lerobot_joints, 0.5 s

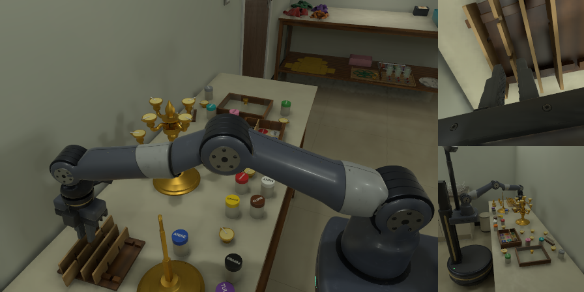R joints -12 76 22 1 77 102, 743 146 83, 9 3 -100, -100 0 -9, 18. Torso joints 507. Base. Camera 263 566 729, 24 -79 -57, -96 -29 0
{"j1.pos": -11.8, "j2.pos": 75.9, "j3.pos": 21.5, "j4.pos": 0.8, "j5.pos": 76.8, "j6.pos": 101.6, "grip.pos": 16, "t1.pos": 507.2, "forward.pos": 0.0, "left.pos": 0.0, "turn_left.pos": 0.0}

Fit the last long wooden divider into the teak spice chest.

{"j1.pos": -11.7, "j2.pos": 76.2, "j3.pos": 21.6, "j4.pos": 0.8, "j5.pos": 76.2, "j6.pos": 101.5, "grip.pos": 16, "t1.pos": 507.1, "forward.pos": -0.1, "left.pos": -0.1, "turn_left.pos": 0.0}
